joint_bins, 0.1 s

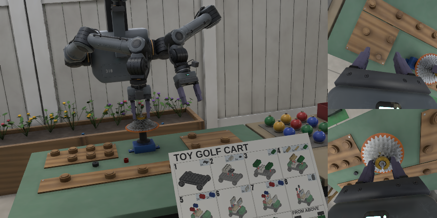R joints 111 -9 -120 53 -75 36 158, 588 14 151, 0 0 -100, 12 99 0, 48. L joints 128 38 -126 113 -66 -6 -5, 557 246 182, 47 12 -88, 26 -97 0, 68. Torso joints 340. Base. Camera 1991 -170 581, -94 19 -28, 21 97 -6

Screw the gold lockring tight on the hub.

135 126 115 135 143 139 96 130 128 128 128 128 128 128 128 185 128 128 128 128
